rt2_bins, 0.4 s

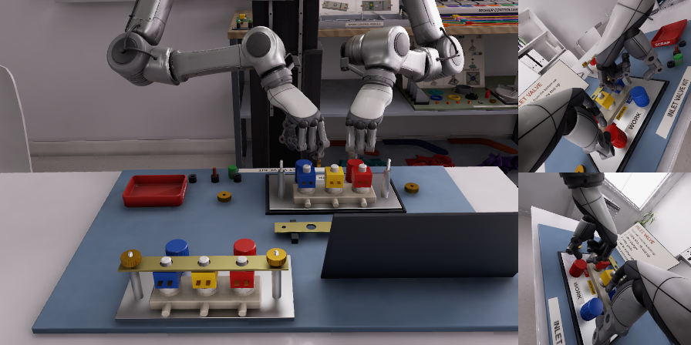R 502 21 88, 0 -1 -100, 75 66 0, 29, tips 15 19 122, 17 82 124, 7 47 80, -11 43 71. L 500 134 81, 0 0 -100, -90 43 0, 2, tips 17 -37 122, 19 -64 124, 7 -47 79, -11 -43 71. Base. Camera 1364 -44 518, -88 -3 -48, -2 100 -2

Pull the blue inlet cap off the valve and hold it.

0 128 128 103 129 128 129 183 128 128 128 128 128 128 128 128 128 128 128 128 128 128 116 128 128 128 249 128 128 128 128 128 128 128 128 128 128 128 128 128 128 128
